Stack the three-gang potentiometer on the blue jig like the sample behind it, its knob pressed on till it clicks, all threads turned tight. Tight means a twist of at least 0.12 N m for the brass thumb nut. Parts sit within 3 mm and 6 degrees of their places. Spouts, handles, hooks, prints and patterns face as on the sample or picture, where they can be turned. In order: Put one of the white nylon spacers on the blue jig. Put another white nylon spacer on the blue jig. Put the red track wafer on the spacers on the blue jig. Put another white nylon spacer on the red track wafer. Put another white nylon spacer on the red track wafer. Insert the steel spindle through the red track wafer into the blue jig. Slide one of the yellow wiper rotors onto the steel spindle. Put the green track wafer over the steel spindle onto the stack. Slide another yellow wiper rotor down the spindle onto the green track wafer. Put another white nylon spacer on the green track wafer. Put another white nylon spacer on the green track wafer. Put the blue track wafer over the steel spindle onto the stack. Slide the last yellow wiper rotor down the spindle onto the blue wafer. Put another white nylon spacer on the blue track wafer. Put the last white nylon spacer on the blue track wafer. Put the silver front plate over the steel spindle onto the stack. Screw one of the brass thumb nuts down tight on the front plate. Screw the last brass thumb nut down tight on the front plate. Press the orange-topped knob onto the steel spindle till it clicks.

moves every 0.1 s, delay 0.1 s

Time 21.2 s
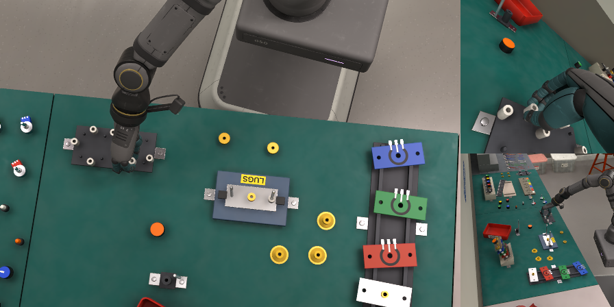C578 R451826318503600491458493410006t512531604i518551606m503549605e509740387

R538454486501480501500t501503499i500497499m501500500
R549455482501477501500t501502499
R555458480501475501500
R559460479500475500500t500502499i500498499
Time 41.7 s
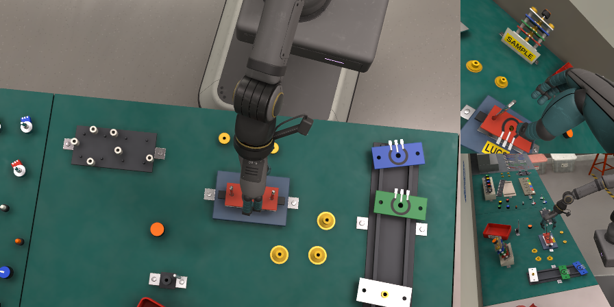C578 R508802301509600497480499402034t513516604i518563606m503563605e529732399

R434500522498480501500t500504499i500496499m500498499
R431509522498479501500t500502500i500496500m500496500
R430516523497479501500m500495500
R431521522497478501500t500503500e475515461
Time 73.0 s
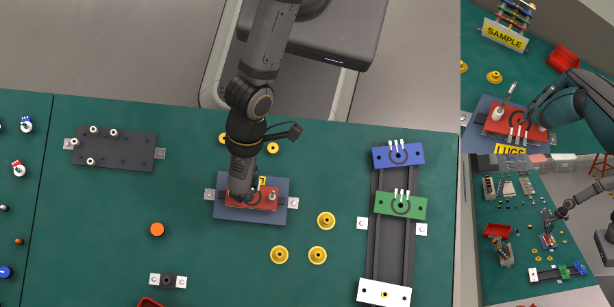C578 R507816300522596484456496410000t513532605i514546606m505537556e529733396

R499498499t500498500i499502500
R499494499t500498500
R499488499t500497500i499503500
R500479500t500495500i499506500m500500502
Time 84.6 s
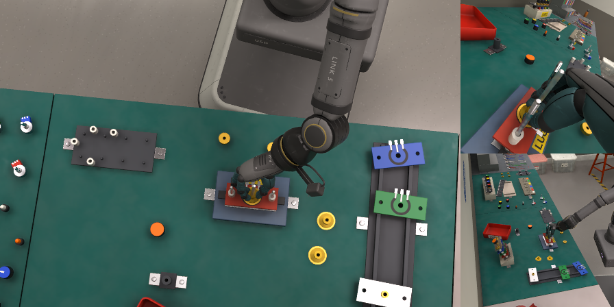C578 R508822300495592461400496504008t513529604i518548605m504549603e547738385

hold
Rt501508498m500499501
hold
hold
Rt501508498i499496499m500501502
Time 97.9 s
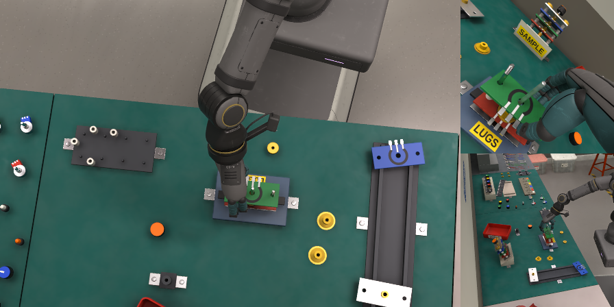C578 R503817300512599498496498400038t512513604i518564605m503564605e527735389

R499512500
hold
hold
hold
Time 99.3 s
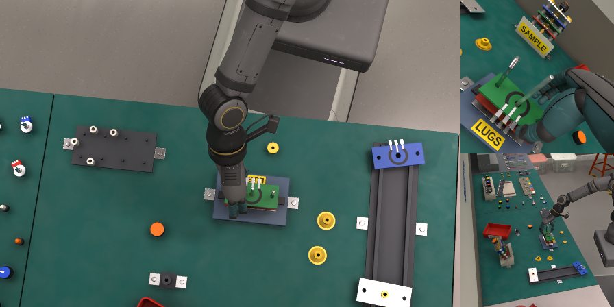C578 R503817300512599498495498400046t512509605i518568605m503568605e527735389

hold
Rt500499500
hold
hold
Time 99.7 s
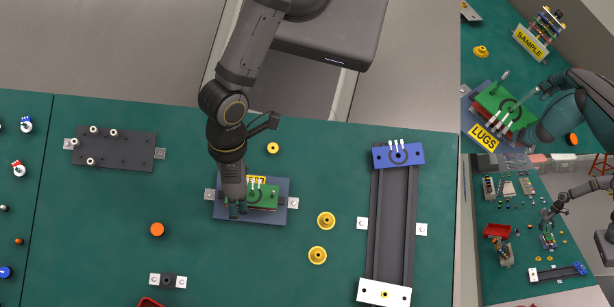C578 R503812300512599498496498400058t513504605i518575606m503575605e527734392

hold
R500487500t500505500i500495500m501494500
R501473499t500511500i500490500m501489500
R508459497500501500500t500512500i500489500m500488500
R518455495500503500500t500511500i500488500m500488500
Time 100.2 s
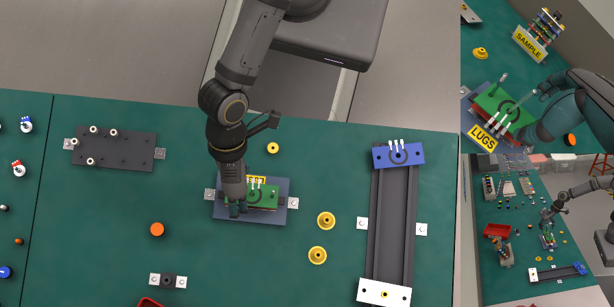C578 R503809300512599498496498400050t513508605i518570606m504570606e528734393

R535468491499505501500t500510500i500495500m500494500
R550486488499507501500t500503500i500494500m500494500
R560507485498508501500t500503500
R564521484498509501500t500502499i500496499m500498499
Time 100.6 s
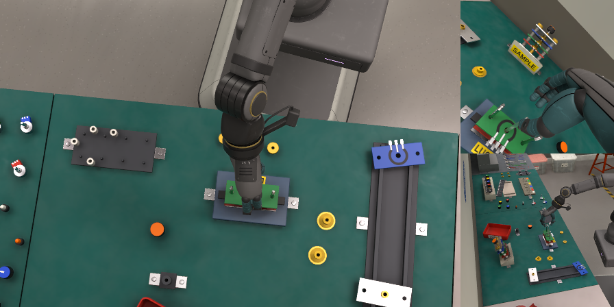C578 R513799298511599497491498400027t513519605i518559606m504558606e530733398

R562532484498509501500t500507499i500494499m500497499
R559540486498509501500t500502500i500499500m500500499
R550546488497509501500m500501500
R541551490497508501500
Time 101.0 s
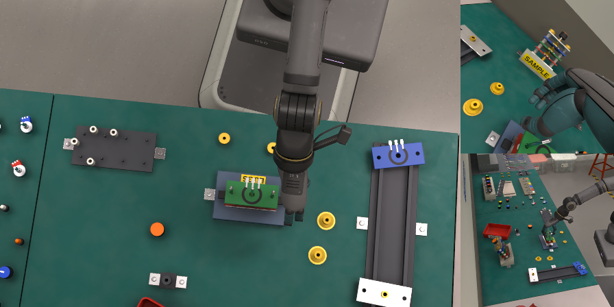C578 R531808293508599494481496402020t513523604i518555605m504556605e534734393

R529549493498507501500t500499500
R518543496498506501500i500501500
R509529498
hold
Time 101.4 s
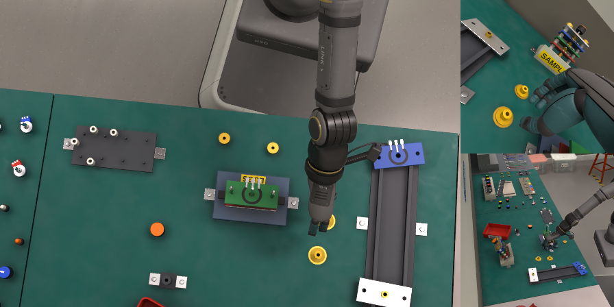C578 R540823290506599492474493404022t513522604i518557605m503557605e541737387

hold
hold
hold
hold
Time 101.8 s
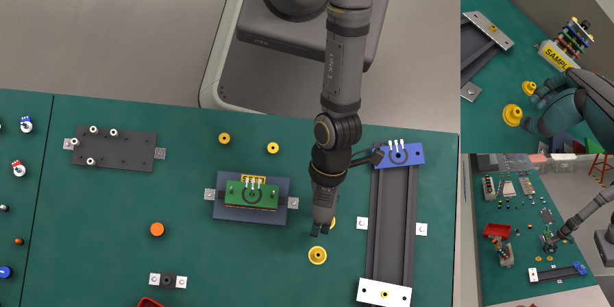C578 R541825290506599491473493404023t513522604i518557605m503557605e542737386

R503503499
R506506498
R507510498
R505512498
R503513499
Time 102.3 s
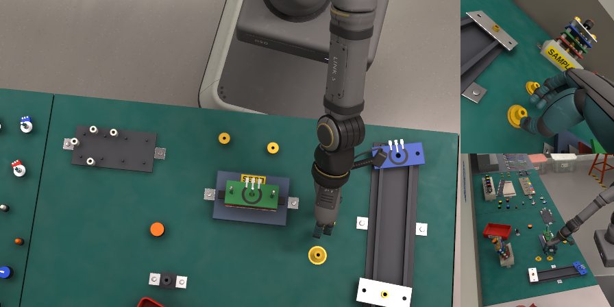C578 R542827290506599491473493404023t513522604i518557605m503557605e543738385

R501512499
R500510500
hold
R499504500
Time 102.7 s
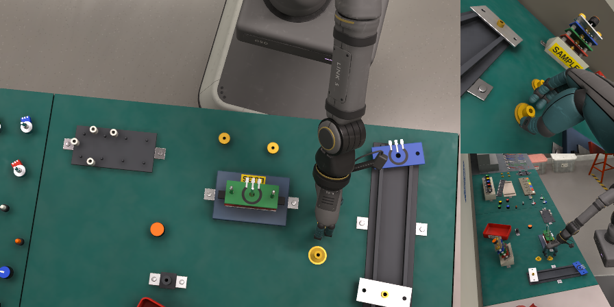C578 R543831290506599491473493404023t513522604i518557605m503557605e546739383

hold
hold
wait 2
Rt500505500i500495500m500496500
hold
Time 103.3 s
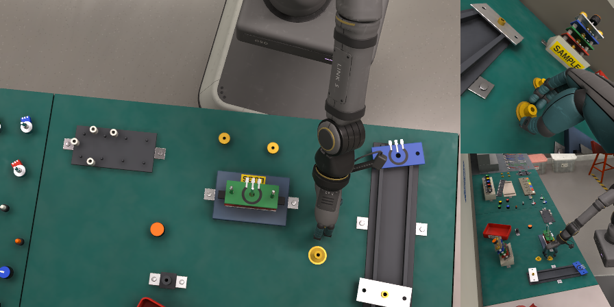C578 R543831290506599491473493404023t513522604i518557605m503557605e546739382

Ri500495500m500496500
Rt500504500i500494500m500496500
Rt500505500m500501500
hold
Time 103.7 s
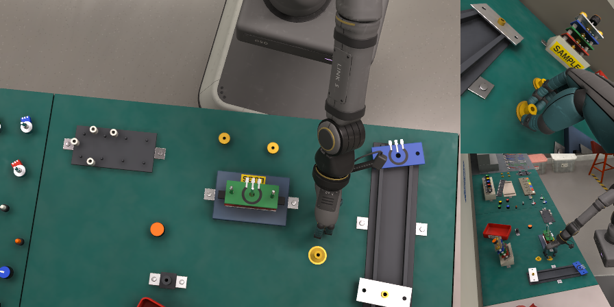C578 R543831290506599491473493404014t513526605i518552606m503554605e546739382

Rt500505500i500500499
Rt500504499i499495499m500498500
Rt501507497i499492497m500496499
Rt501507497m500496499
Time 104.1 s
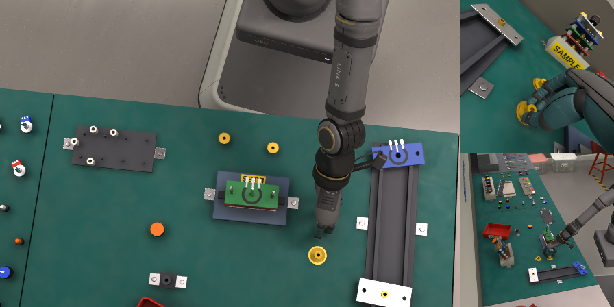C578 R543831290506599491473493404011t513528605i518550606m503553605e546739382

R499496500t501509497i499491497m500496499
R499487500i499492498m500498500
R497474501
R493459502i500493498
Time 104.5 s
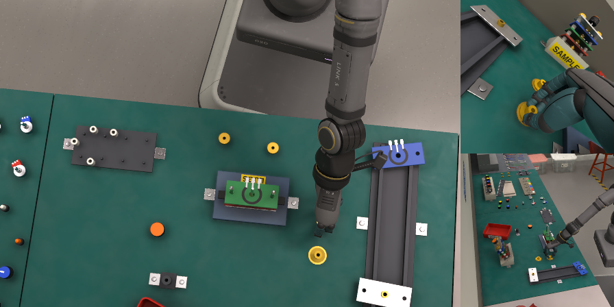C578 R543829290506599491473493404008t512529604i517548606m503550604e545738384

R486448504
R477441506
R466440509501501500500
R457443512
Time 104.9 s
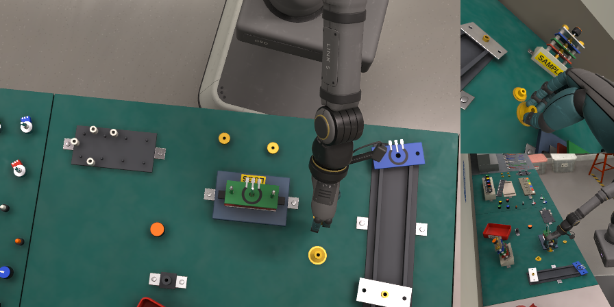C578 R538813291506599491473493404008t512529604i518548606m503551605e537734392

R449449515
R443456517500500501500
R439464518
R438471518500500501500
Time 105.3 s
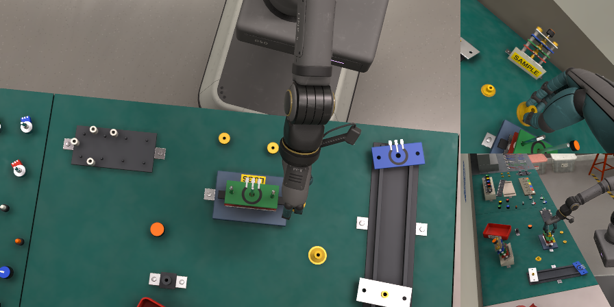C578 R524800295506599491472493404008t512529604i518548606m503551605e532733399

R441480516t503508498m500498499
R449489514
R462496511
R477499506
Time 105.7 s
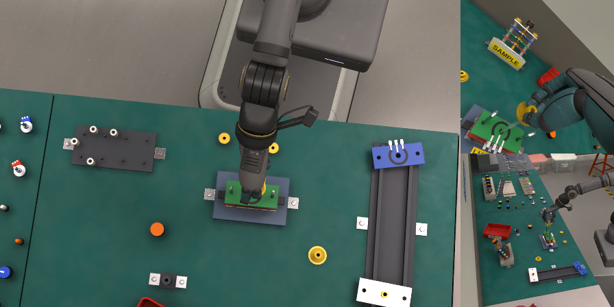C578 R507794300505599491472493404007t512529604i518548606m503550604e529732404

R488500503
hold
hold
hold
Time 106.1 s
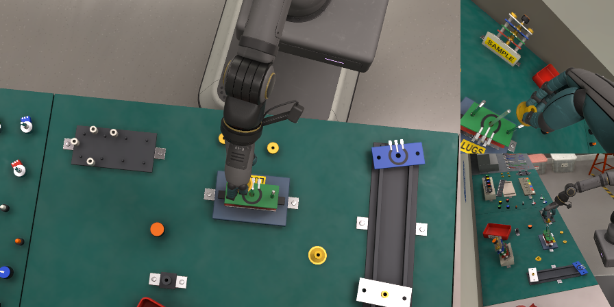C578 R503794302505599491472493404007t512529604i518548606m503550604e528732405

hold
R506503498502500500500
R511506496504500500500
R514509495
R512510495504500500500
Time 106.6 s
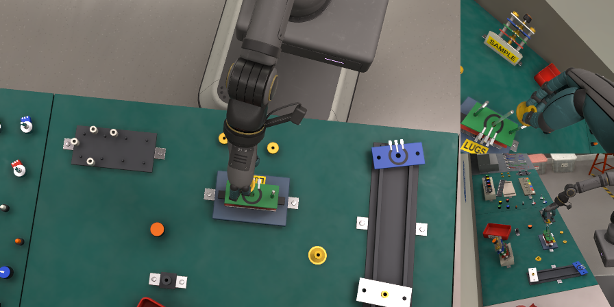C578 R506795301505600494472495404007t512529604i518548606m503550604e529732403

R508509496
R504508498
R502507499
R500506499
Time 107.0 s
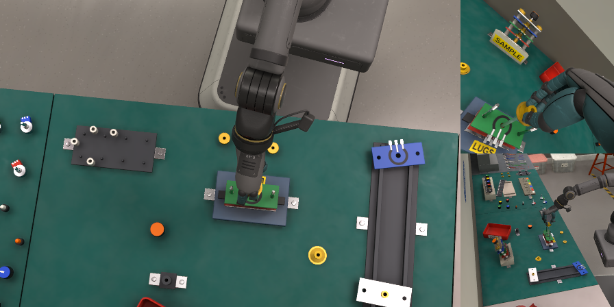C578 R508798300505600496472497404007t512529604i518548606m503550604e529732401

R500506500
R499506500
R499507500
R499508500
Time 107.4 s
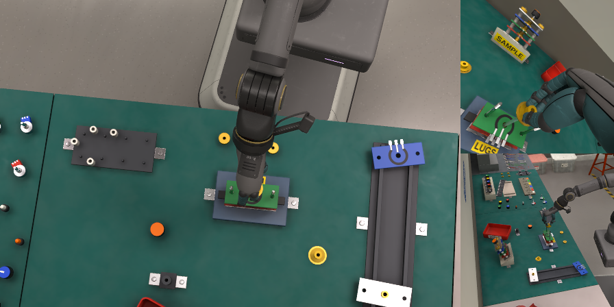C578 R508799300505600496472497404007t512529604i518548606m503550604e529732401

R499511500
R499514500
R500517500
R500520500
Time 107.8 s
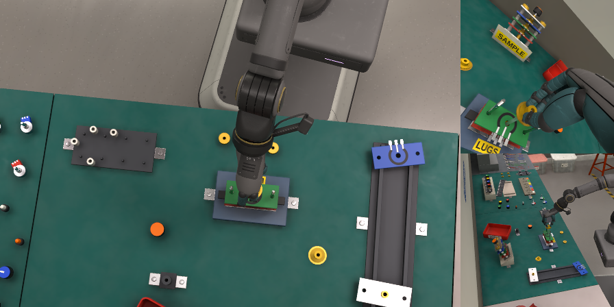C578 R508803300505600496472497404007t512529604i518548606m503550604e530733400

R500522500
R499523500
R499523499
R499523499
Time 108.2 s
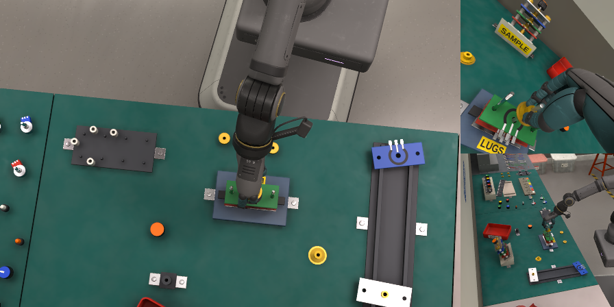C578 R508810300505600496472497404007t512529604i518548606m503550604e530733397

R500522499
R500520500
R500517500
R499514500
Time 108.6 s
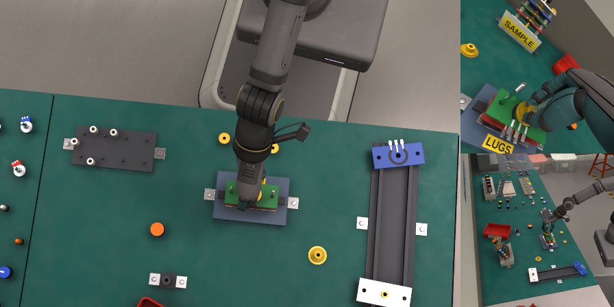C578 R508816300505600496472497404007t512529604i518548606m503550604e531734394

hold
hold
hold
hold
hold
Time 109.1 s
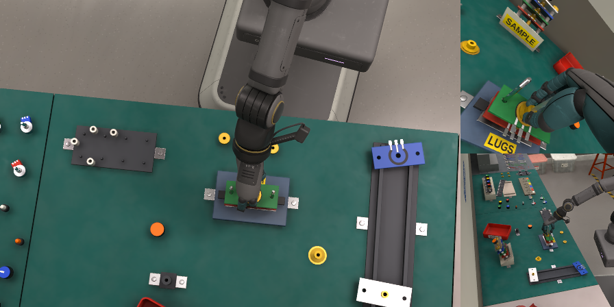C578 R508817300505600495472497404007t512529604i518549606m503550604e531734393

R500504500t502504499i499497499m500499500
Rt499500500i500499500m500499500
Rt500499500i500501500m500501500
R500501500t500498500i500502500m500502500
R500489500t500497500i500503500m500503500
R500472500t500497500i500504500m500504500
R498453500t501495500i500507500m500504500
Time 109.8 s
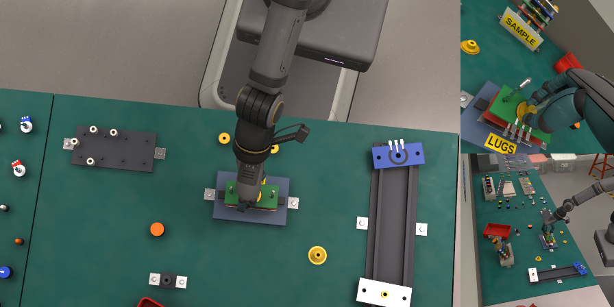C578 R508817300505600496472497404011t512527604i518550606m503551604e531734394

R494442502t501497500i500505500m500502501
R477450510500497500500m500501501
R459465518500495500500m500501501
R443485525499492500500i500500499
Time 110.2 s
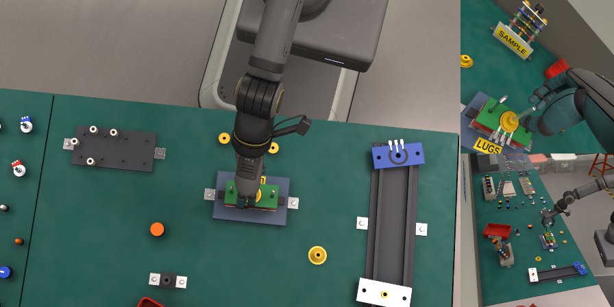C578 R505801301505600496473497404020t513523604i518556606m503555605e529732401

R436499528499491500500
R433510530498490500500
R433516530499490500500e496503478
R433519530498490501500e495506468
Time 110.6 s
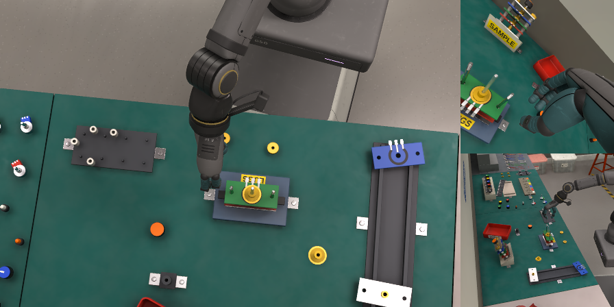C578 R489800309506600496481497402020t513523604i518556605m503555605e527732401

R433520529498491501500e491510460
R433522529498491501500
R433524529498491501500
R434527528499490500500
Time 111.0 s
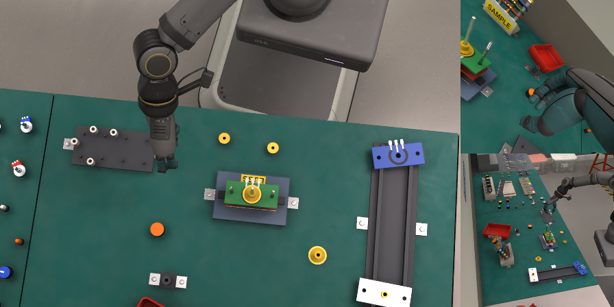C578 R467806319506600495491495400020t513523604i518556605m503555605e523736388

R436529528499490500500
R441531526499491500500
R447532524499492500500
R458531519498493500500
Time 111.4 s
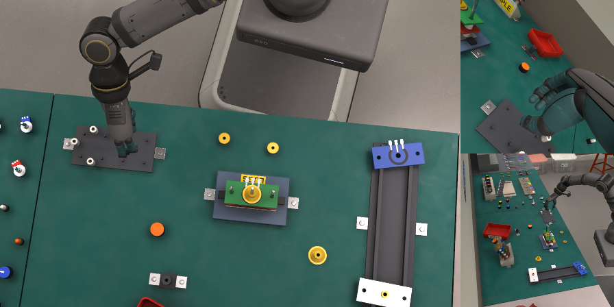C578 R449815327507600494501494400020t513523604i518556605m503555605e510745377

R469528515499494500500
R481520509
hold
R496505501
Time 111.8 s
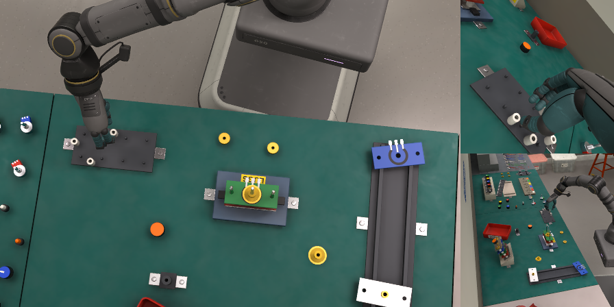C578 R440822332508600494507493400020t513523604i518556605m503555605e503750374

hold
hold
R500500500
R501500500
R504503500
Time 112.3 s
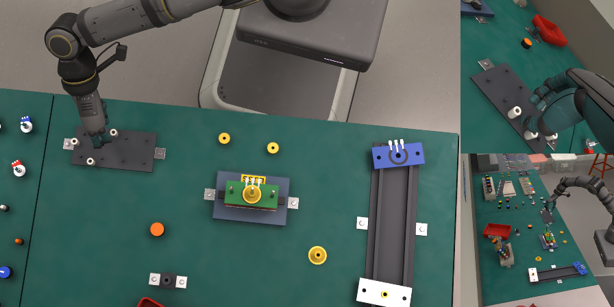C578 R438824332507600494508493401020t513523604i518556605m503555605e502751374

R507507501
R508511501
R507513501
R504513500
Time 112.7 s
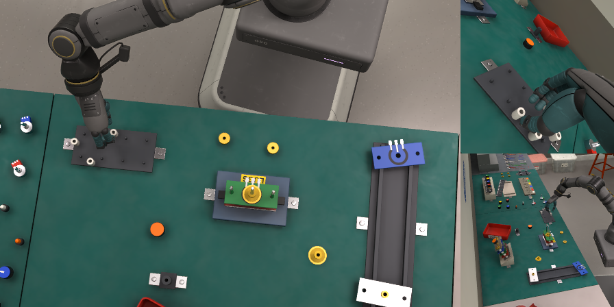C578 R440826332507600494508493401020t513523604i518556605m503555605e502750374

R502513500
R500510500
R500508500
hold
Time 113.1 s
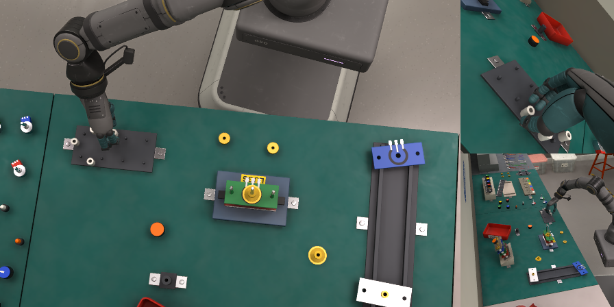C578 R441829332507600494508493401020t513523604i518556605m503555605e502751374

hold
hold
hold
Rt500503500i499499501m500497500
Rt500505500i499497501m500495500
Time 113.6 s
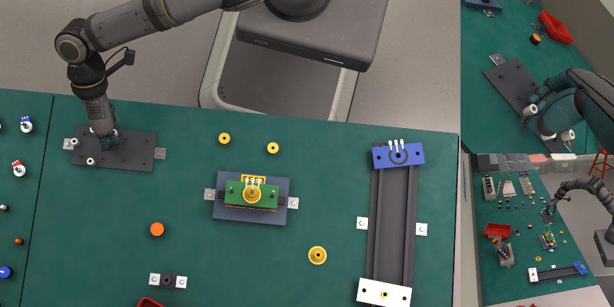C578 R441830332507600494508493401019t513524604i518556605m503555605e502751373

Ri500496500m500495500
Rt500504500i500494500m500496500
Rt500503499i500496499m500498499
Rt500501500i500498500m500499500
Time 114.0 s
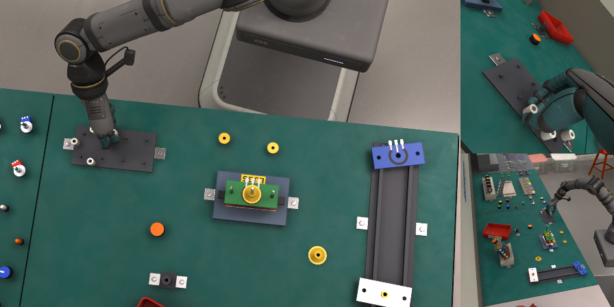C578 R441830332507600494508493401009t513528604i518551606m503550605e502751373

Rt500502499i500498499m500499499
Rt500506498i500495498m500498499
R500498500t500505499i500496499
R500491500t500504499m500499500
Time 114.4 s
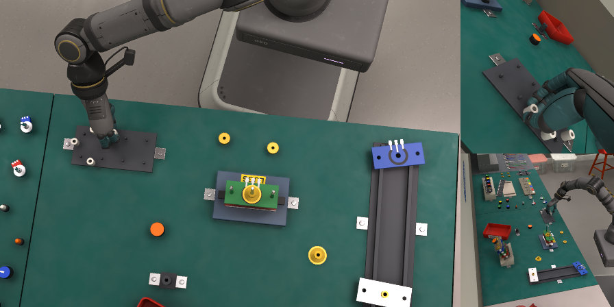C578 R441830332507600494508493401007t513529604i518550605m503549604e502751373

R502481499
R514469493t501505499m500498500e519485506
R530460487e531476511
R547458479i499496498e542470517
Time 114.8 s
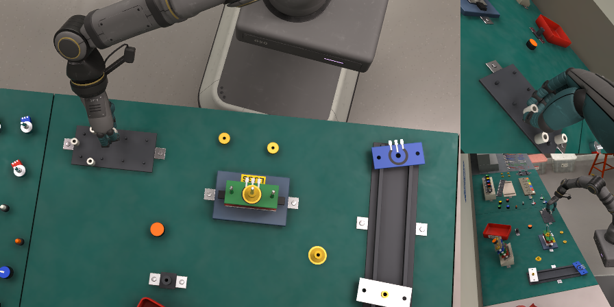C578 R444823331507600494508493401007t512530604i518550605m503548605e506748375

R558460475t501506498i499495498m500498499
R565465472m500497499
R568468471500500500500t502507498
R570471470t502508498i500495499
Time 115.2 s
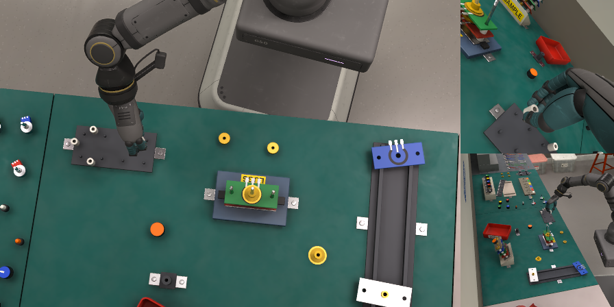C578 R462812323507600494507493400006t513530604i517549605m503548605e519739383

R570472470i500494499
R571474470
R571475470t501506498i500495498
R572476469499500500500t500504499i500497499
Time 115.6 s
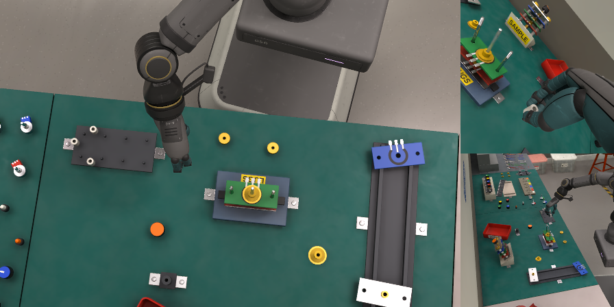C578 R483804314506600494507494400005t513530604i518549605m503548605e526733395

R571478469t500503499m501498499
R569480470t500502499i500498499m501499499
R565483472i500499500
R556488476t501502500m500499500
